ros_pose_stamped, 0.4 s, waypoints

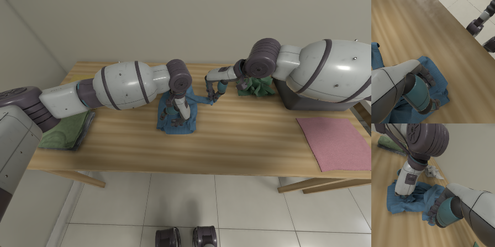R 635 -164 921, 1 0 -100, 71 71 1, 0, tips 21 48 154, 31 63 155, 6 60 155. L 585 46 827, 8 64 -76, 10 76 65, 41, tips 21 -27 153, 29 -88 154, 6 -88 154. Base. Head -5 57. Camera 203 -5 1385, 54 -4 -84, -8 -100 0
right_pose: {position: {x: 0.6353, y: -0.1641, z: 0.9211}, orientation: {x: 0.383, y: 0.924, z: 0.004, w: 0.004}}
right_gripper: {position: 0.0000}
right_thumb: {thumb_x: 0.0206, thumb_y: 0.0483, thumb_z: 0.1540}
right_index: {index_x: 0.0308, index_y: 0.0631, index_z: 0.1551}
right_middle: {middle_x: 0.0060, middle_y: 0.0601, middle_z: 0.1547}
left_pose: {position: {x: 0.5848, y: 0.0459, z: 0.8272}, orientation: {x: 0.060, y: 0.937, z: 0.343, w: 0.022}}
left_gripper: {position: 0.0406}
left_thumb: {thumb_x: 0.0212, thumb_y: -0.0273, thumb_z: 0.1528}
left_index: {index_x: 0.0294, index_y: -0.0885, index_z: 0.1541}
left_middle: {middle_x: 0.0057, middle_y: -0.0882, middle_z: 0.1544}
base: {forward: 0.0000, left: 0.0000, turn_left: 0.000}
head: {pan: -0.080, tilt: 1.000}

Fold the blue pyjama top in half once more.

right_pose: {position: {x: 0.6350, y: -0.1641, z: 0.9214}, orientation: {x: 0.383, y: 0.924, z: 0.004, w: 0.004}}
right_gripper: {position: 0.0005}
right_thumb: {thumb_x: 0.0247, thumb_y: 0.0798, thumb_z: 0.1413}
right_index: {index_x: 0.0280, index_y: 0.0422, index_z: 0.1456}
right_middle: {middle_x: 0.0067, middle_y: 0.0515, middle_z: 0.1499}
left_pose: {position: {x: 0.5841, y: 0.0436, z: 0.8326}, orientation: {x: 0.060, y: 0.938, z: 0.341, w: 0.023}}
left_thumb: {thumb_x: 0.0213, thumb_y: -0.0276, thumb_z: 0.1527}
left_index: {index_x: 0.0295, index_y: -0.0882, index_z: 0.1539}
left_middle: {middle_x: 0.0055, middle_y: -0.0888, middle_z: 0.1542}
base: {forward: 0.0001, left: 0.0000, turn_left: 0.000}
head: {pan: -0.077, tilt: 1.000}
